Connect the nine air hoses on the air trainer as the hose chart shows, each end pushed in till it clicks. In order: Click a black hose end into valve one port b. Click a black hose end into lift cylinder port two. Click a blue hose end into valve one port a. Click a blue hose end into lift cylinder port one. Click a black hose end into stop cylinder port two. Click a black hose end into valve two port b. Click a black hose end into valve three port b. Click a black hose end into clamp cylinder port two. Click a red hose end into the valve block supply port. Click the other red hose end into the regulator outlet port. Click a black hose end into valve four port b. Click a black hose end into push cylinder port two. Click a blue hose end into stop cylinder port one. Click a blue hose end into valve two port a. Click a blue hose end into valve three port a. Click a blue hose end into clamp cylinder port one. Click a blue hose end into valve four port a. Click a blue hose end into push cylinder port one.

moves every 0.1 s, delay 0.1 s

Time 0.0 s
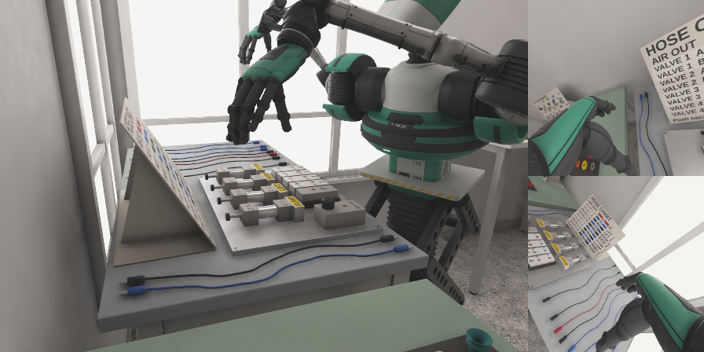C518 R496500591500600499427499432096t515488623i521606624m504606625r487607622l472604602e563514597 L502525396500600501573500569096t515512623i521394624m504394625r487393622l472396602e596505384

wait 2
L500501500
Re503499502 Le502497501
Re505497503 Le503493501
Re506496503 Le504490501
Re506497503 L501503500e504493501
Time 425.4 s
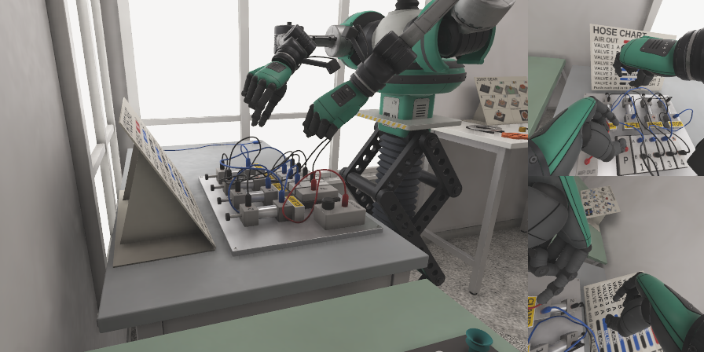C518 R499531446464593495465482408014t515526625i515568625m506543574r490540566l478539559e521484556 L533536448485573567583473548014t515474624i515432625m507457574r490460566l478461560e622436427

B497510500
hold
hold
hold
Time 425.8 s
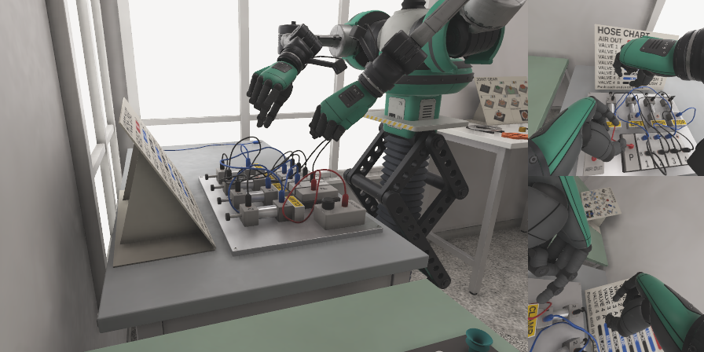C518 R500531444464593495465481408014t515526625i515568625m506543574r490540566l478539559e523484554 L534535447485573566583474548014t515474624i515432625m507457574r490460566l478461560e623436425

hold
hold
L501500499
hold
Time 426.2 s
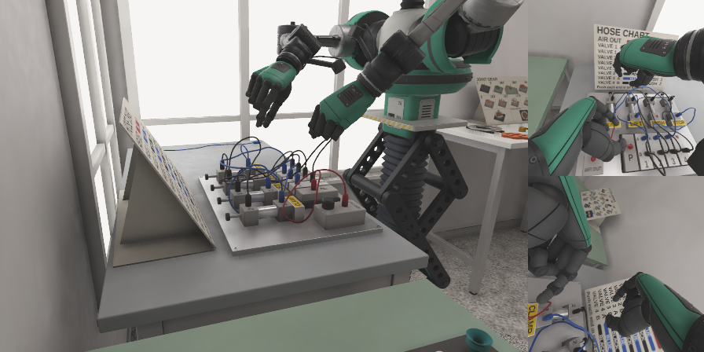C518 R500531444464593495465481408014t515526625i515568625m506543574r490540566l478539559e522484554 L534535447485573566583474548014t515474624i515432625m507457574r490460566l478461560e623436425

hold
R495500505503502500500 L498500502498502502500
R490501511507505500500 L497500502495505504500
R485503522509507500500 L496500503494507506500
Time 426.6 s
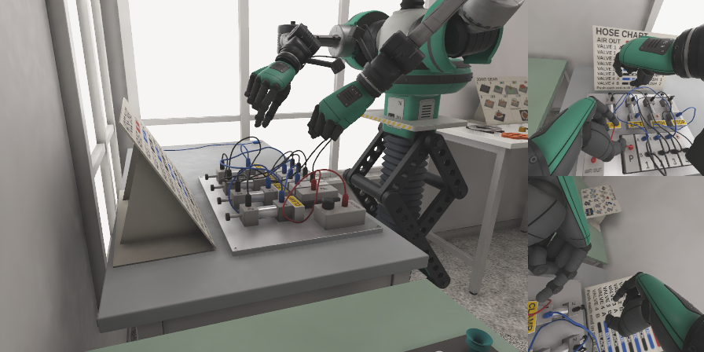C518 R498531447464593500462485409014t515526625i515568625m506543574r490540566l478539559e523483554 L534536447485575564586477546014t515474624i515432625m507457574r490460566l478461560e624438424

R482505533510508500500 L494500505493507507500
R479507543510509501500 L492501507493507506500
R480508549509510501500 L491501507494506506500
R482508552508511501500 L491501507495506506500
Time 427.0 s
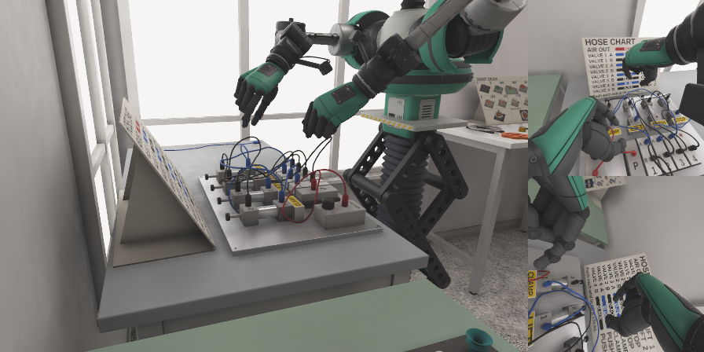C518 R490534464464592517451497413014t515526625i515568625m506543574r490540566l478539559e519481561 L531536449484579559591489539014t515474624i515432625m507457574r490460566l478461560e624442421

R485508552508511502500 L492502506495505505500
R488508552507511502500 L492502505495505505500
R488510553507511502500e494500529 L492501505495505505500
R489510553507512502500e495503531 L492501506495505504500
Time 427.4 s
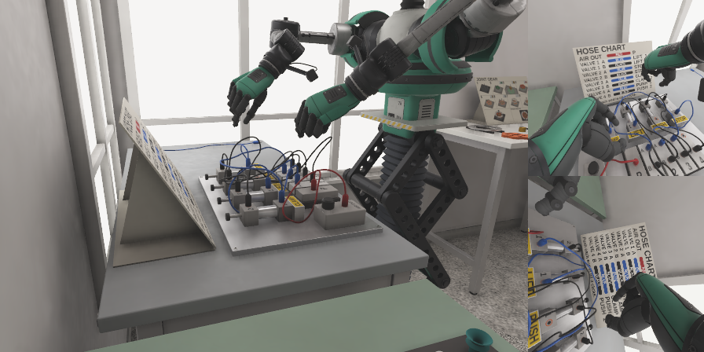C518 R485537486466589531438503422014t515526625i515568625m506543574r490540566l478539559e516480574 L527537451483582554595499532014t515474624i515432625m507457574r490460566l478461560e623446418

R490510554506513502500e497500530 L492501506496504504500
R492510555506513501500e498500530 L492502506496504504500
R493508554505513502500 L492500505496504504500
R494511554506513502500 L494503506496504504500
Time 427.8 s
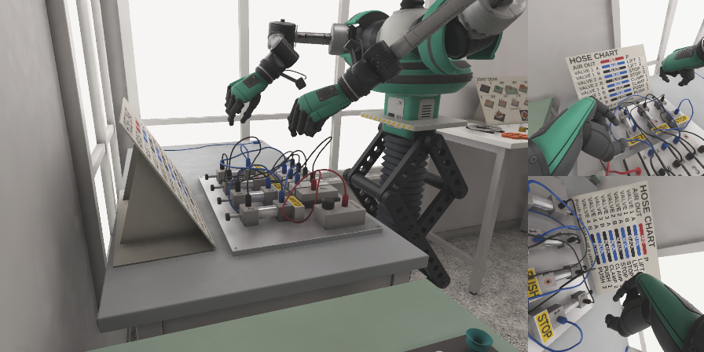C518 R481541510470585544425507435014t515526625i515568625m506543574r490540566l478539559e515480587 L524538454482585550596505526014t515474624i515432625m507457574r490460566l478461560e621449417

R494509554505514502500 L493500506496504505500
R495510554505514502500 L493502505496504504500
R496511554505515502500 L492501505496504504500
R496510554505515502500 L493501505496504504500
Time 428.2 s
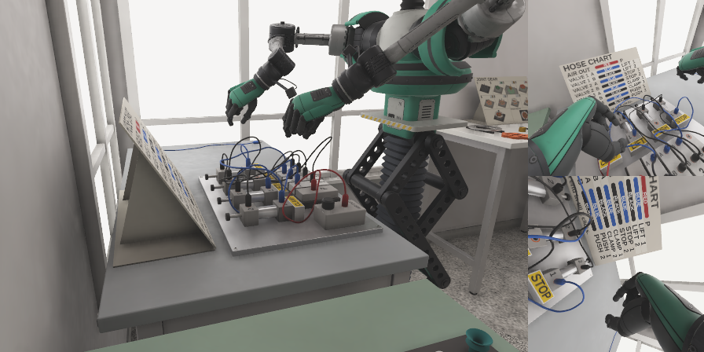C518 R480545532477581555413508452014t515526625i515568625m506543574r490540566l478539559e516480600 L520539456479586546597513520014t515474624i515432625m507457574r490460566l478461560e619452415

R496511555504516502500 L493501505496504504500
R497511555504516502500 L493501505496504503500
R499511555504517501500 L493502505497504503500
R499511554504517501500 L494502505497504504500
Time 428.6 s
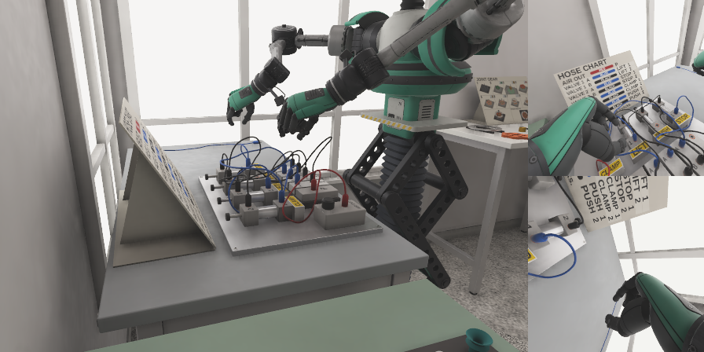C518 R479550556489577563404508473014t515526625i515568625m506543574r490540566l478539559e519482612 L517539458478588543597518513014t515474624i515432625m507457574r490460566l478461560e616454414

R499511554504518502500 L494501505496504504500
R500511554504518502500 L493501505496504504500
R501511555504519502500 L493501505496504503500
R501512555504520501500 L494501504497504503500
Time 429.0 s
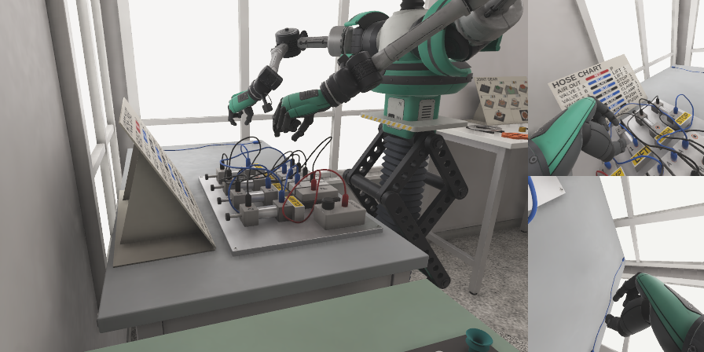C518 R480554579504574568400506500014t515526625i515568625m506543574r490540566l478539559e524484622 L514540459476589539597524506014t515474624i515432625m507457574r490460566l478461560e614457413

R501512555504520501500 L494501505496504504500
R502512555504521501500 L494502505496504504500
R503512555504522501500 L494501504496504504500
R504512555503523501500 L494501504497504504500
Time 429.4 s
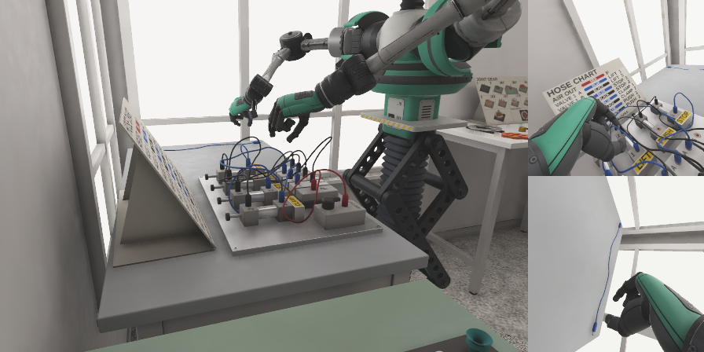C518 R481559602524570567405504530014t515526625i515568625m506543574r490540566l478539559e529487629 L512541461473590535596529498014t515474624i515432625m507457574r490460566l478461560e612460413

R505513555503524501500 L494501504496504504500
R506514556504526500500 L495501504496504504500
R506515555504527499500 L495501504496504504500
R506516553503528499500 L495502504496504504500
